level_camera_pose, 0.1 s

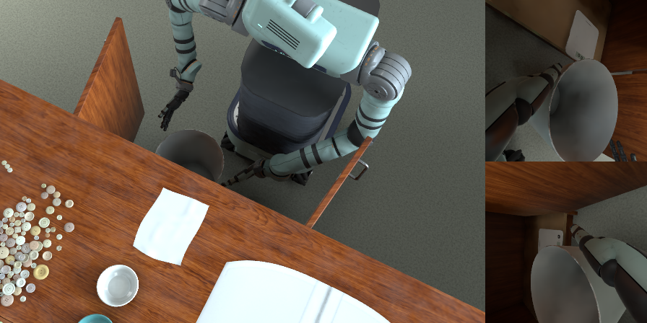R -123 1725 802, 16 -10 -98, -59 79 -18, 24, tips 47 87 62, 22 119 84, 4 128 86. L 52 1718 639, -83 7 55, 27 -82 51, 25, tips 47 -87 63, 22 -121 81, 3 -129 85. Camera 2067, 6 93 35, 100 -6 0
R469931450516490402441579482024t500500500i500500500m500500500 L513929410417507555527418551025t500500500i500500500m500500500

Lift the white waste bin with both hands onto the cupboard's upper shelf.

R472937449521489403441577478024i501502498m500500499 L508936408415501552527416546025m500501501
